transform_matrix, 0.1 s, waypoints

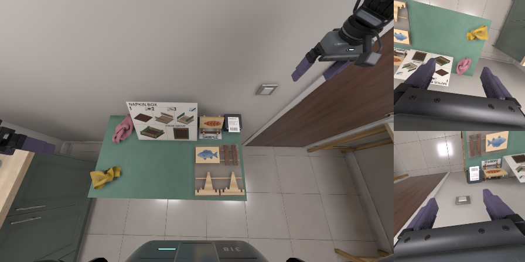R 543 -370 1458, -1 -1 -100, -4 100 -1, 94. L 301 441 1451, 0 0 -100, 0 100 0, 94. Base. Head 0 69. Camera 216 0 1801, 36 0 -93, 0 -100 0
right matrix: -0.999 -0.044 -0.010 0.543 -0.044 0.999 -0.012 -0.370 0.011 -0.011 -1.000 1.458; gripper: 0.094
left matrix: -1.000 0.001 -0.001 0.301 0.001 1.000 -0.001 0.441 0.001 -0.001 -1.000 1.451; gripper: 0.094
base: 0.000 0.000 0.000
head: 0.001 1.199

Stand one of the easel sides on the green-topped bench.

right matrix: -0.994 -0.109 -0.027 0.545 -0.108 0.993 -0.035 -0.365 0.030 -0.032 -0.999 1.435
left matrix: -1.000 0.000 -0.001 0.301 0.000 1.000 -0.001 0.441 0.001 -0.001 -1.000 1.450
head: 0.005 1.199
